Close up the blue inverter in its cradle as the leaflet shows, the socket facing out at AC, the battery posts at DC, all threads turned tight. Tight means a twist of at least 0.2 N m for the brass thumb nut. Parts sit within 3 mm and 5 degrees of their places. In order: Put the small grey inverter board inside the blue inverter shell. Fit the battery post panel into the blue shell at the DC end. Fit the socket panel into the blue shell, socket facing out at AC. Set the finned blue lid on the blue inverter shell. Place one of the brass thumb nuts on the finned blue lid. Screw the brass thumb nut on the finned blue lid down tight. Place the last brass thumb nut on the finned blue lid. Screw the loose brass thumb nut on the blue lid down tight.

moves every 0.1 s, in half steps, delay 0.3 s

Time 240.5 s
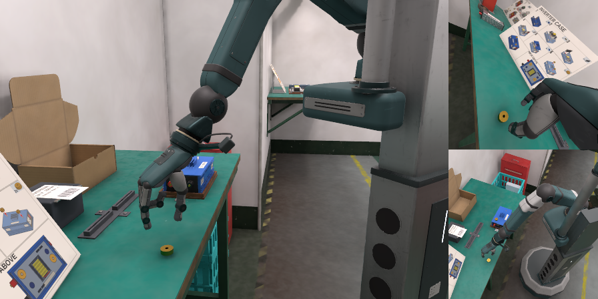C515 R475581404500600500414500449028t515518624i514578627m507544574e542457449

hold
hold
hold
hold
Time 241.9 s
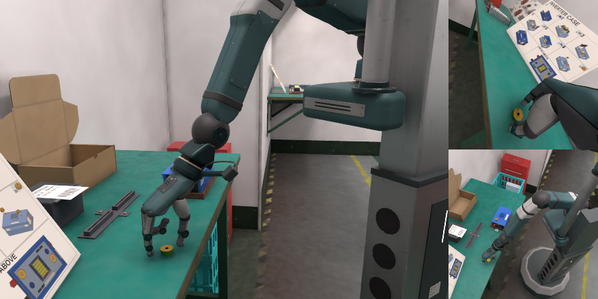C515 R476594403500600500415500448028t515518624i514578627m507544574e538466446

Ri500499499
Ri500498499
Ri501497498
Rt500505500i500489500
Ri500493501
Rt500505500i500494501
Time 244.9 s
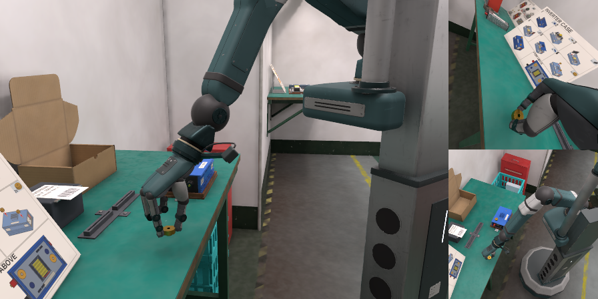C515 R476583403500600500415500447014t516523625i516558627m507544565e541459447

hold
R499500499
hold
R498494507
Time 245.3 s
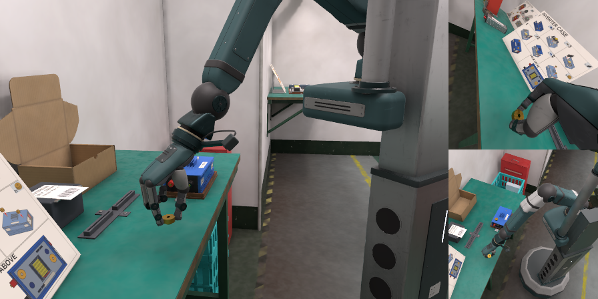C515 R476579403500600500415500447014t516523624i516558627m507545566e543455449

R495488524500504500500
R492478541500508500500
R489468555500510500500
R483462569500512500500
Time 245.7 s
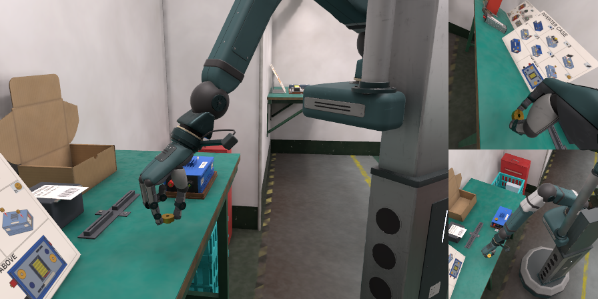C515 R476578404500600500415500448014t516523624i516558627m507545566e543455449

R481458579500514500500
R481460587500516500500
R483464593500518500500t501509499m500499501
R485470594501518499500
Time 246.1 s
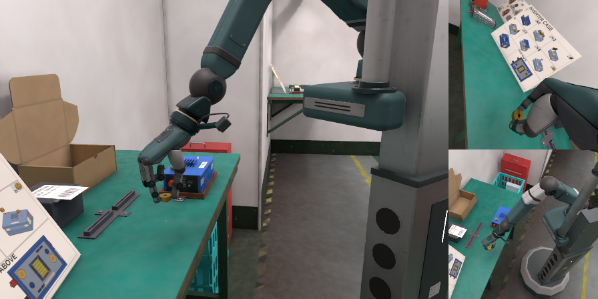C515 R472571417500600500411500455014t516523624i516558627m507545566e544449455

R488478597501518499500
R492488599500518500500
R496494600500518500500
R500498602500518500500
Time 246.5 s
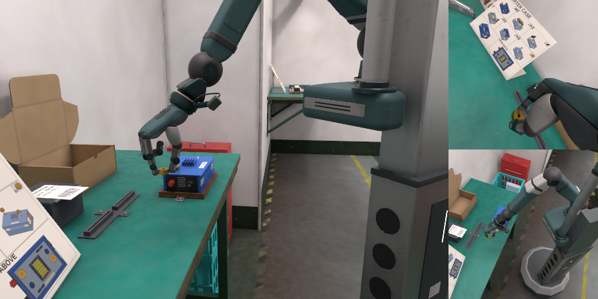C515 R469563436500600500405500467014t517522625i516558627m507544567e546442465

R503498602500520500500t500511498
R506500602500520500500t500510498
R512500602501520499500
R514500602501520499500t500511498i502490497m500501499
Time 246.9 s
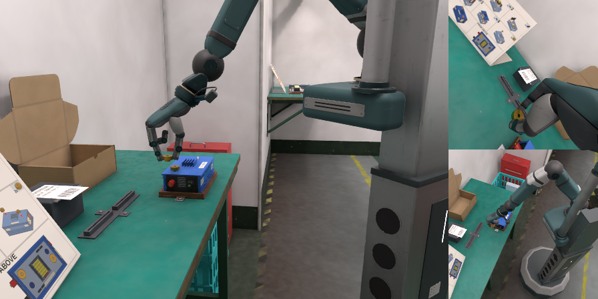C515 R468562457500600500402500481013t517523625i516558627m507544567e546438475

R519500601501520501500t500512498i502489497m500501498
R523500600501520501500t500513497i502488496
R527498598501520499500t500513497i502487496m500500498
R531500597501520499500t500513497i502485496m500500498
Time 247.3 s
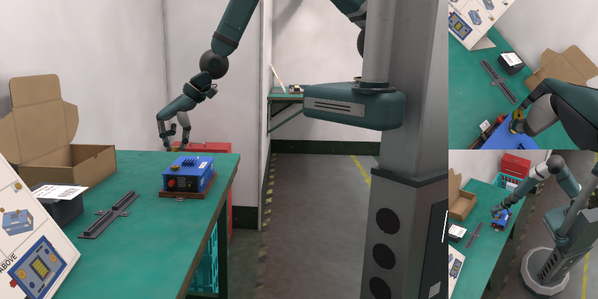C515 R471562478500600500400500497013t517523625i516558627m507544566e547436484

R534502594500520500500
R532508586500518500500i502485495
R526518571500516500500
R520528550500512500500
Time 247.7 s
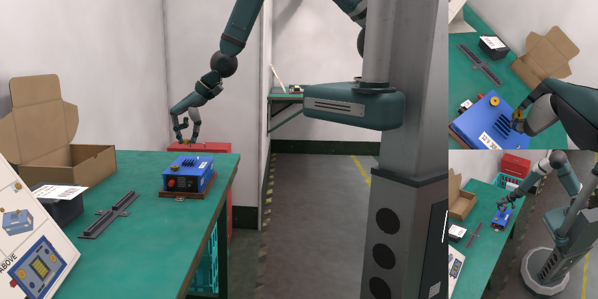C515 R477563499500600500401500512013t517524624i516559627m507545564e550434493

R511534526
R504528510
R501514504
hold
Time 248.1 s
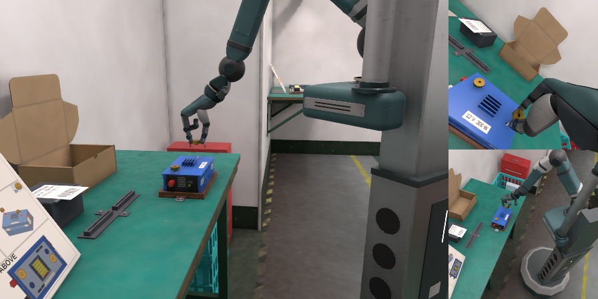C515 R482567511500600499403500522013t517524625i516558627m507545563e549435500

hold
hold
R500508500
R501516501
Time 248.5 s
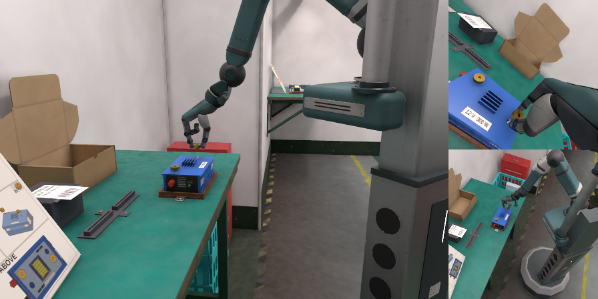C515 R482570512500600500403500522013t517524625i516558627m507545563e547437501

R500520503
R499520501
R499516501
R501510501
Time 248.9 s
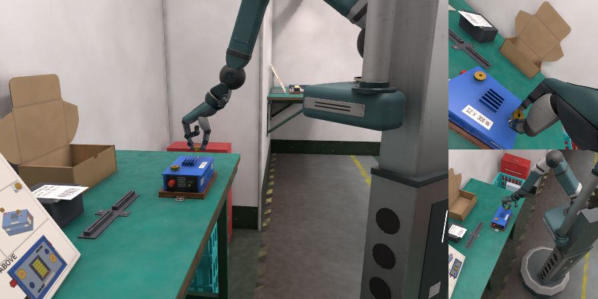C515 R482572512500600500403500522013t517524625i516558627m507545563e546439501

R501504501
hold
R500500500
hold
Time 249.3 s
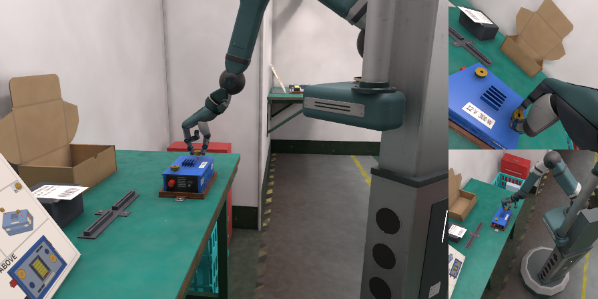C515 R482575512500600500403500522013t517524625i516558627m507545563e544441502

hold
R500502500
R500504500
R500506500
R500506500
R500504500
R500504500i502487496
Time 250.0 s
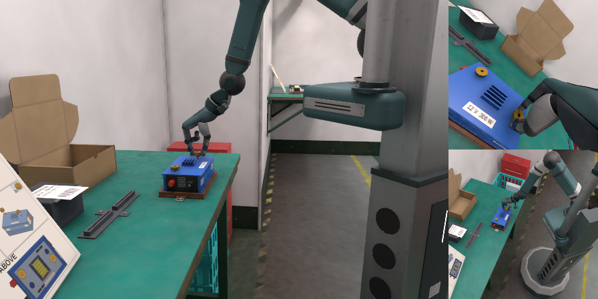C515 R482576512500600500403500522013t517524625i516558627m507545563e543442502

hold
hold
R500500503494508500500
R500500506489518503500
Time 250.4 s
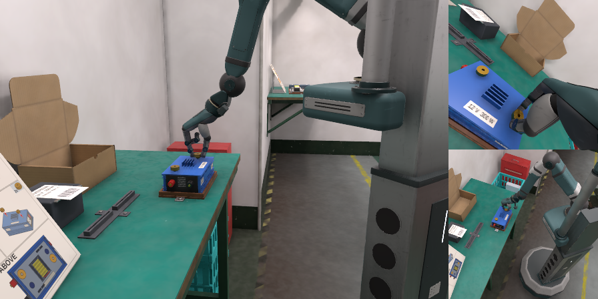C515 R482577512500600500403500522013t517523625i516558627m507545563e542443502

R501500504486522505500
R501500504486522505500
R501502504486520505500
R501500504489520505500
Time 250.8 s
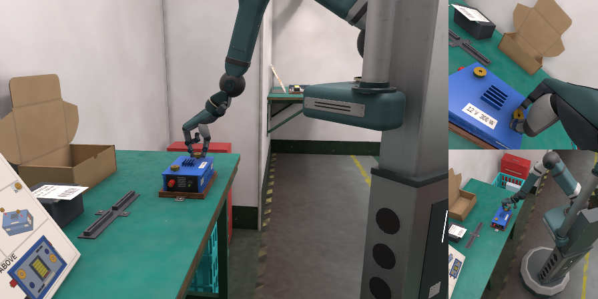C515 R482577512499600496404500529013t517523625i516558627m507545563e542443502

R501500504493512504500
Rt500512497i502488496m500500499
Rt500514497
Ri502488496
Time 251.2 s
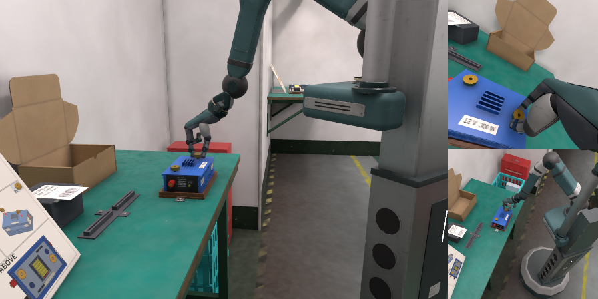C515 R482577512494599486410500543013t516523625i516558627m507545563e542443503

Rt500511498i501491498
Rt500504499i500497499
Rt500499500i500501500
Rt500497500i500503499
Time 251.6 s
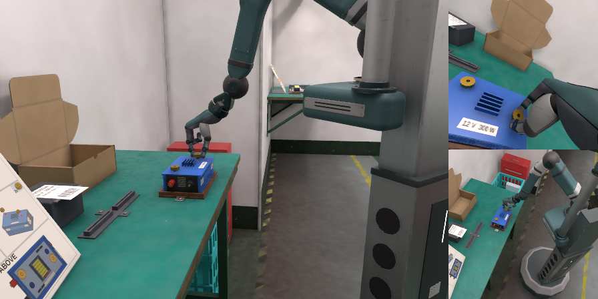C515 R482577513493599485411500545013t516523625i516557627m507545563e542443503

Rt500495500i500505500
Rt499495499i499514498m500498503
Rt499498500i499510499m500499507
Rt499503500i499505499m500499506
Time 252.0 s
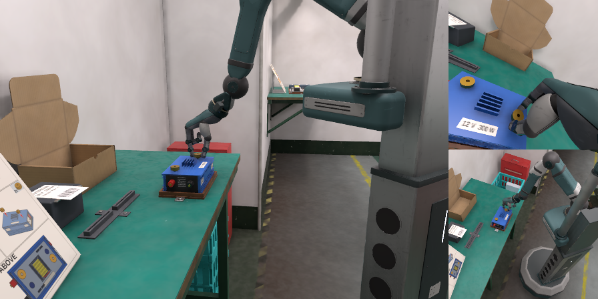C515 R482577513493599485411500545017t516520625i516559626m507545562e542443503

Rt500507500m500500506
R501500499506492497500t500508500i500499500m500500503
R502500496511482495500t500505500
R502498496514478495500t500504500m499500502
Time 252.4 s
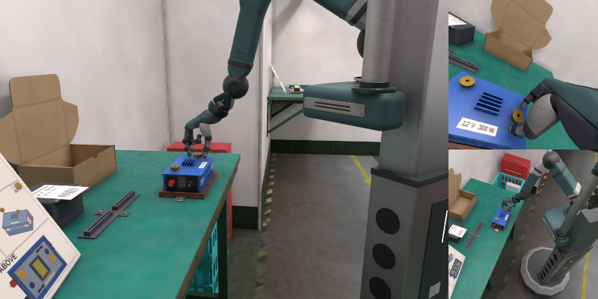C515 R482577513493599485411500545023t515519624i515570625m507543569e542443504

R502498496514480495500i500499500
R503498494513480496500t499503500m500500502
R502498493513480496500m500501502
R499498484509484497500t499501500
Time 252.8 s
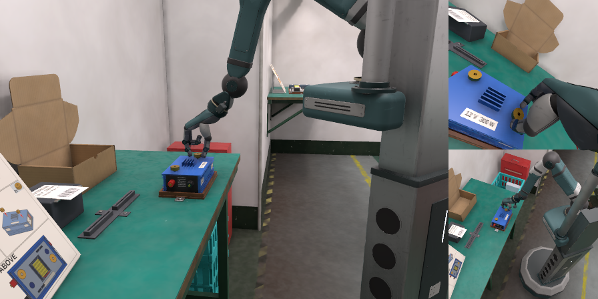C515 R483577512497600493406500533017t516524625i515569625m506543572e543443503

R499500479503490497500t500499500
R506500480
R514500489
R518500522500506500500
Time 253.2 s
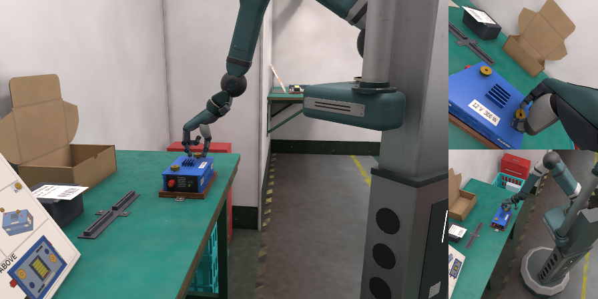C515 R483577510500600501402500521015t515526625i515569625m506543574e543442501

R511500550500512500500
R492502544500510500500
R471500519i500496499
R471500478500494500500i500499500
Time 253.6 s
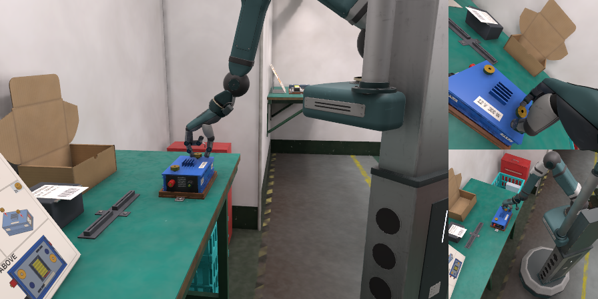C515 R485577512501600501402501522018t515525625i515572626m506544574e543441501

R483500450500488500500
R508498456500490500500
R527498482501498501500t505505500
R532500522500506500500t502502500
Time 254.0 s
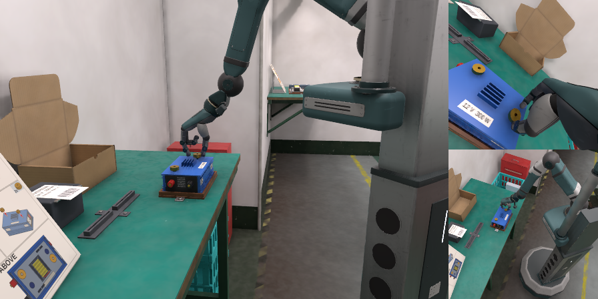C515 R481577512501600500402501522020t511522625i515569625m506544574e542443503

R518500551500512500500t500501500
R492502544500510500500
R471502519i500497499
R471500478500494500500
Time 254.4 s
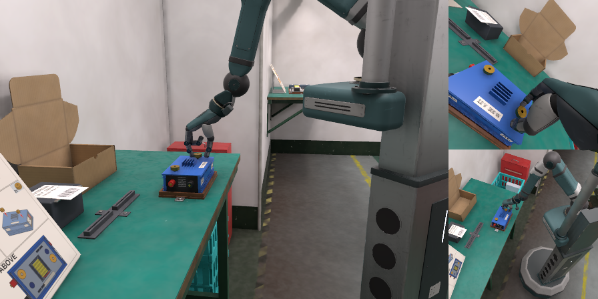C515 R485577512501600501402500522017t516525625i515572626m506544574e543442501

R483498450500488500500
R508498456500490500500
R529500481500498500500t505505499
R532500522500506500500
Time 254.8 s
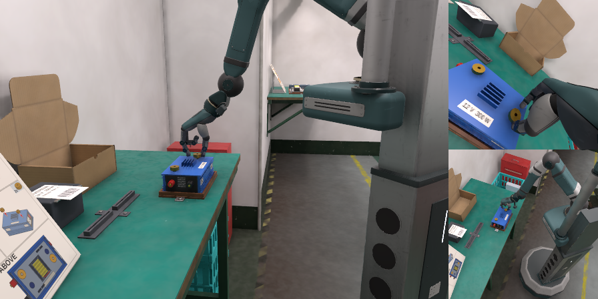C515 R481577512501600500402501522019t510522625i515568625m506544574e542443503

R518500551500512500500t501500500
R492502544500510500500t500499500
R471500519
R471500478500494500500i500499500
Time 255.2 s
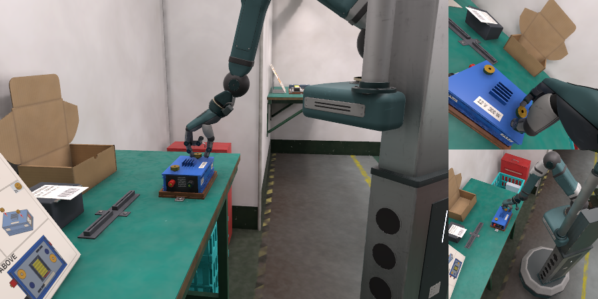C515 R485577512500600501402500522017t516526624i515572626m506544574e543442501

R483500450500488500500
R508498456500490500500
R527498482t504505500
R532500522500506500500
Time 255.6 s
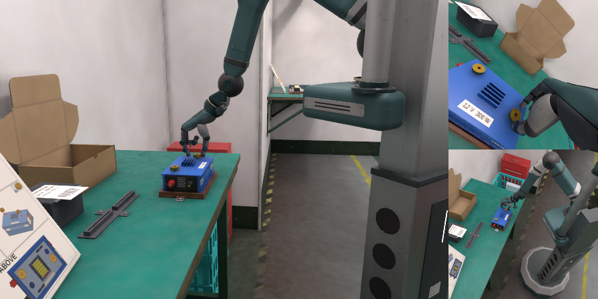C515 R481577512501600500402501522020t511522624i515569625m506544574e542443503

R518500551500514500500t500501500
R492502544
R471502519500502500500
R471500478500494500500
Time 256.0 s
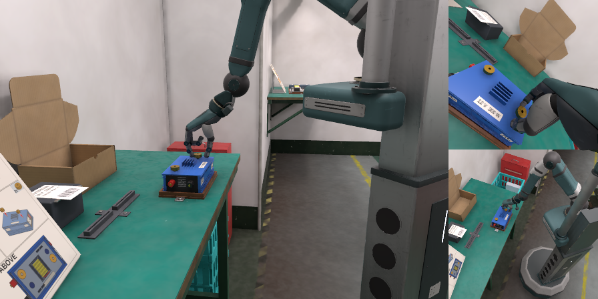C515 R485577512500600500402500522017t516526624i515572626m506544574e543442501

R483498450500488500500
R508498456
R529500481t505505500
R532500522500506500500t502502500
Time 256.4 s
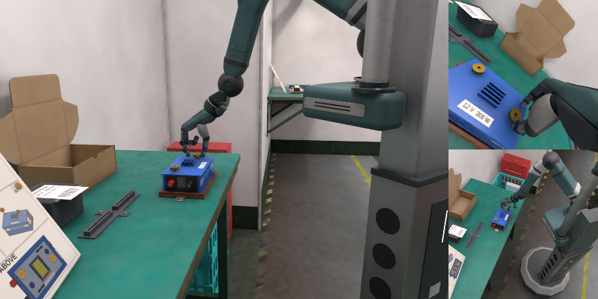C515 R481578512501600500402501522020t511522625i515569625m506544574e542443503

R518500551500512500500
R493502545500510500500t499500500
R471500519500502500500
R469500479500494500500
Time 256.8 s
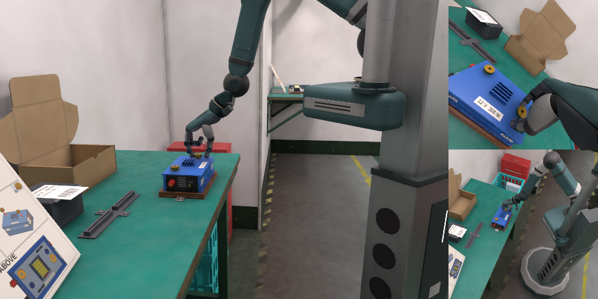C515 R485577512500600500403500522017t516526625i515572626m506544574e543442501

R483500450500488500500
R510498455500490500500t504502500
R529498481
R531500523500508500500
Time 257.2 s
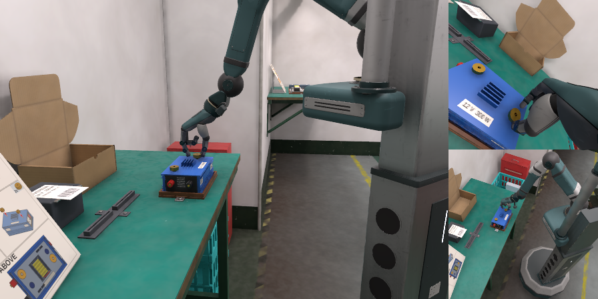C515 R481578512501600500402501522019t510522625i515569625m506544574e542443503

R518502551499514501500
R492502544
R471500519t499500500i500497500
R469500479501494499500
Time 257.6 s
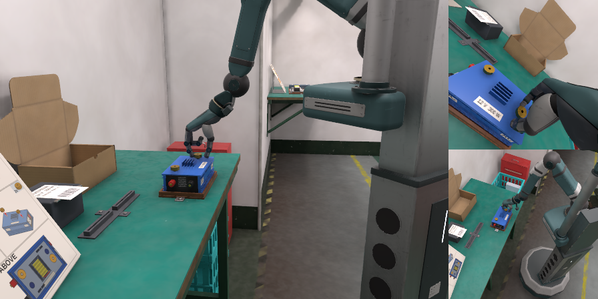C515 R485577512500600500403500523017t516525625i515571626m506544574e543442501

R483500450500488500500
R510498455500490500500t504502500
R529498481500498500500
R531500523500506500500
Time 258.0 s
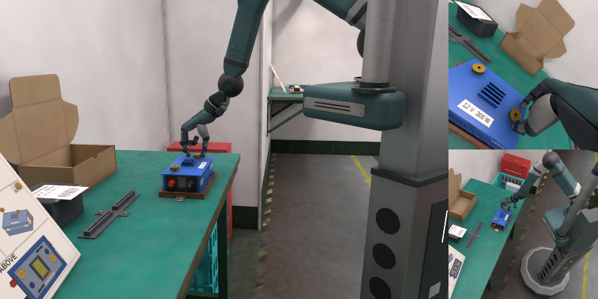C515 R481578512501600500402501522019t510522625i515568626m506544574e542443503

R518500551500512500500
R492502544500510500500
R471502519500502500500
R471500478500494500500
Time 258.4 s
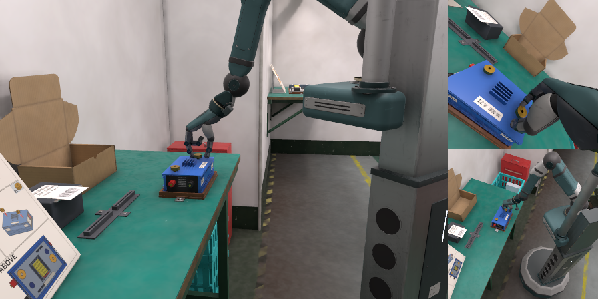C515 R485577512500600501402500522017t515525625i515571626m506544574e543442501

R483500450500488500500
R508498456
R529498481t504505499
R532500522500506500500
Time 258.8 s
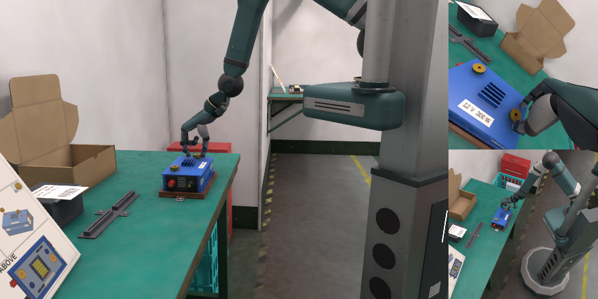C515 R481578512501600500402501522020t511522625i515568626m506544574e542443503

R518500551500512500500t500501500
R492502544500510500500t499499500
R473502523
R476500509
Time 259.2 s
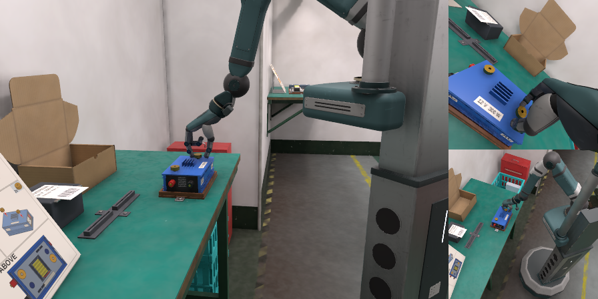C515 R485577512500600500402500522017t516526624i515572626m506544574e543442501

hold
hold
Rt501502500
R499500496500498500500
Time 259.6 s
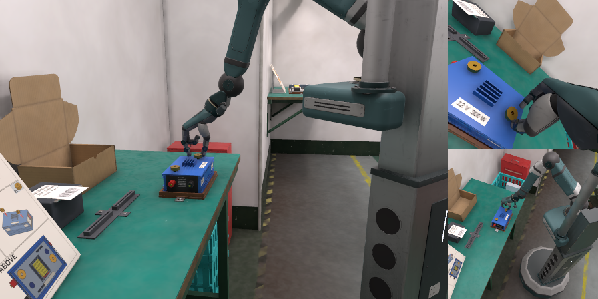C515 R481578516501600500403500525017t515524624i515568626m506544574e542443504

R494500470500494500500
R493500446500488500500t501501500
R510500452500490500500
R527498479500498500500t505505500
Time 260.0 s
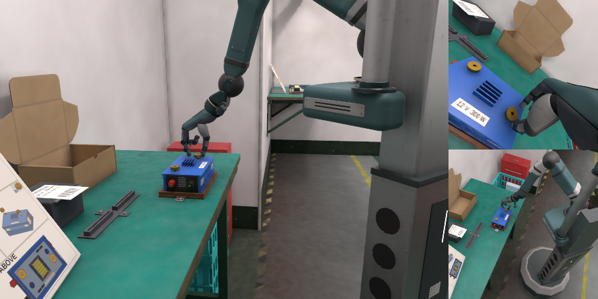C515 R481578515500600500403500524017t514524624i515568626m506544574e542443504

R531500523500508500500t502502500
R518500551500512500500t500501500
R492502544500510500500t499500500
R471500519500502500500
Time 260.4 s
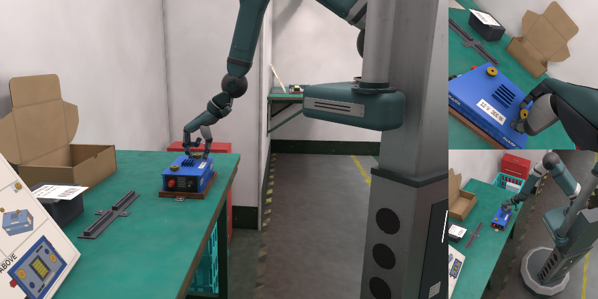C515 R484577509500600500402500520016t516526625i515569626m506544574e542442500

R471500478500494500500
R483500450500488500500
R508500456500490500500t504502500
R527500482500498500500
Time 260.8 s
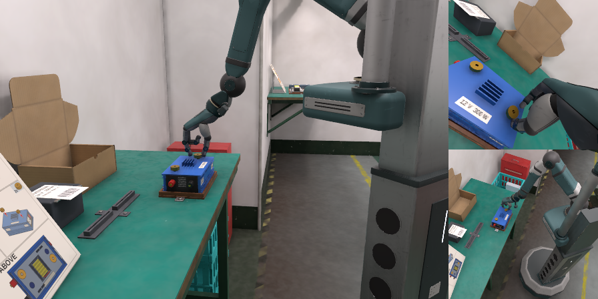C515 R482578515500600500403500524017t514525625i515569626m506544574e543443504

R532500522500508500500
R518500551500512500500
R492500544500510500500
R471500519500502500500
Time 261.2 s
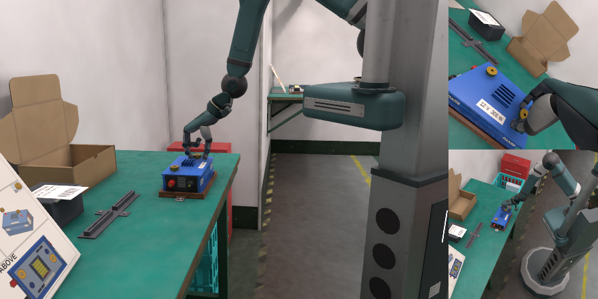C515 R484578509501600500402500520016t515525625i515569626m506544574e542442500

R471500478500494500500
R483500450500488500500
R508498456500490500500
R527500482500498500500t504505499
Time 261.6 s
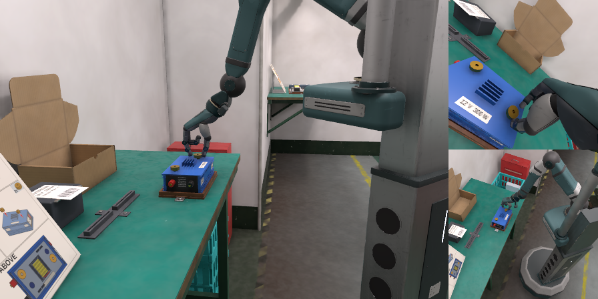C515 R482578515500600500403500524017t514525625i515569626m506544574e542443504

R532500522500506500500
R518500551500512500500t500500499
R492500544500510500500t500499500
R471500519
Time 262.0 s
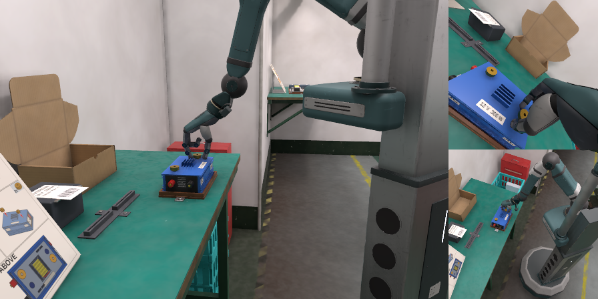C515 R484578509501600500402501520016t515526624i515569626m506544574e542442500

R471500478500494500500
R484500449500488500500
R508500456500490500500
R527500482t504505500
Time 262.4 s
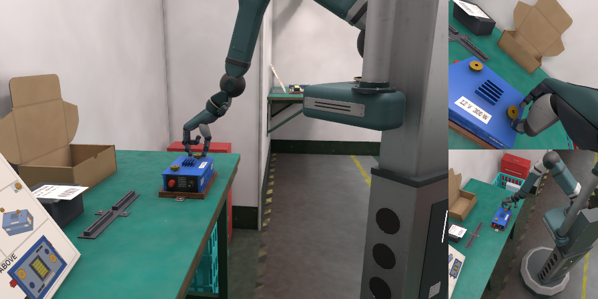C515 R482578515501600500403501524017t514524624i515569626m506544574e542443504

R532500522500506500500t501502500
R518500551500514500500
R492500544
R471500519500502500500
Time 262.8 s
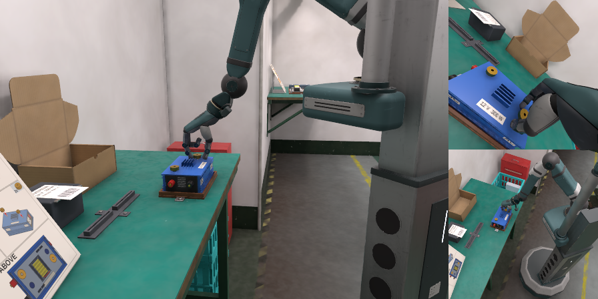C515 R484578509501600501402501520016t515525624i515569626m506544574e542442500

R471500478500494500500
R483500450500488500500
R508500456
R529500481t504505500
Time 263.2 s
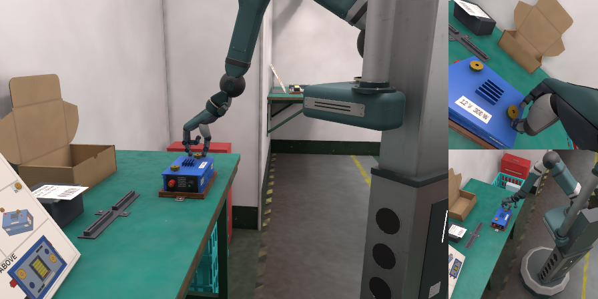C515 R482578515501600500403501524017t514525624i515569626m506544574e542443504

R532500522500506500500
R518498551500512500500t500501500
R492500544500510500500
R471500519500502500500t500499500i500496499
